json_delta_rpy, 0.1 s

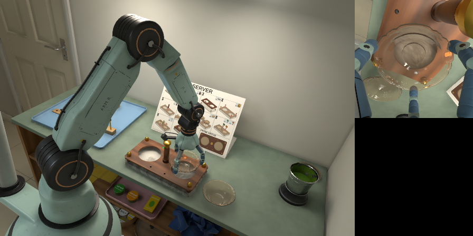R 396 -170 99, 0 -1 -100, 100 -5 0, 121, tips 0 -71 147, 59 33 147, -58 33 147. Base. Camera -315 -467 831, 74 36 -56, 48 -87 7

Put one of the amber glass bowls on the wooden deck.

{"arm": {"position": {"x": 0.1, "y": -0.3, "z": -5.7}, "grip": 0.75}}
